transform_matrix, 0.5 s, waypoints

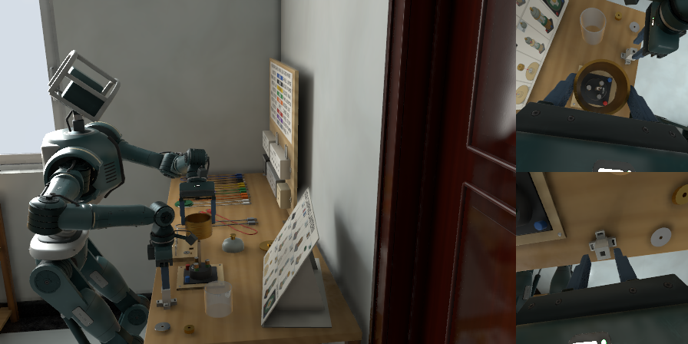R 322 -417 78, 0 0 -100, 7 -100 0, 41. L 423 -268 201, 0 -55 -83, -100 0 0, 83. Base. Camera 440 -1783 805, 11 95 -29, 99 -12 -1
right matrix: 0.997 0.074 -0.001 0.322 0.074 -0.997 0.001 -0.417 -0.001 -0.002 -1.000 0.078; gripper: 0.041
left matrix: -0.003 -1.000 -0.004 0.423 -0.832 0.004 -0.555 -0.268 0.555 0.002 -0.832 0.201; gripper: 0.083
base: 0.000 0.000 0.000

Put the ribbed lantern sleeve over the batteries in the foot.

right matrix: 0.997 0.074 -0.001 0.321 0.074 -0.997 0.002 -0.418 -0.001 -0.002 -1.000 0.078
left matrix: -0.003 -1.000 -0.004 0.423 -0.829 0.005 -0.559 -0.267 0.559 0.002 -0.829 0.109; gripper: 0.077
